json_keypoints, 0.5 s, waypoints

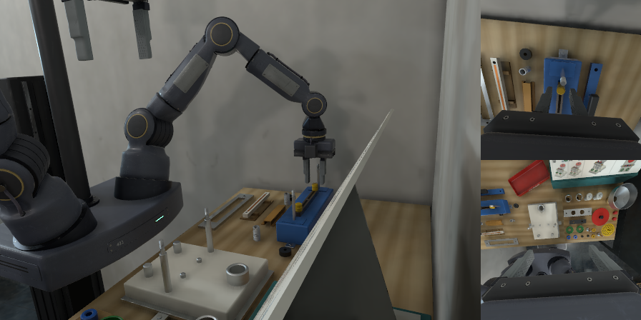R 361 -182 478, 0 0 -100, 0 -100 0, 110. L 500 390 101, 0 0 -100, 100 -1 0, 34. Base. Camera 764 -595 445, -44 86 -26, 90 44 -7
{"right": {"points": [360.9, -181.5, 598.1, 360.6, -116.7, 478.1, 360.7, -246.7, 478.2]}, "left": {"points": [500.5, 390.5, 221.1, 526.8, 389.9, 101.0, 473.3, 390.3, 101.2]}, "base": [0.0, 0.0, 0.000]}

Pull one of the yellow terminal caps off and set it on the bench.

{"right": {"points": [360.2, -181.8, 598.2, 360.0, -116.9, 478.2, 360.1, -246.9, 478.3]}, "left": {"points": [500.1, 390.1, 202.8, 527.1, 389.8, 82.9, 473.5, 390.3, 82.8]}}
